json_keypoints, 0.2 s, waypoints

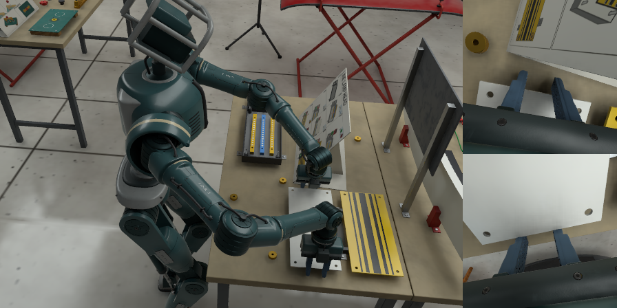R 497 -367 25, -2 -19 -98, 100 -9 0, 36. L 526 -18 26, 3 34 -94, 100 -8 1, 36. Base. Camera 215 -1078 1092, 2 75 -66, 100 0 3
{"right": {"points": [499.7, -344.7, 142.6, 469.1, -364.6, 24.9, 525.2, -369.6, 24.6]}, "left": {"points": [521.7, -59.0, 138.4, 553.4, -19.9, 26.0, 497.9, -15.5, 25.7]}, "base": [0.0, 0.0, 0.000]}

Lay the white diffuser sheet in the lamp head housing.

{"right": {"points": [500.5, -335.2, 150.5, 470.5, -351.8, 32.1, 526.6, -356.6, 31.9]}, "left": {"points": [517.8, -68.5, 145.8, 549.4, -33.0, 32.1, 493.9, -28.4, 31.8]}, "base": [0.0, 0.1, 0.000]}
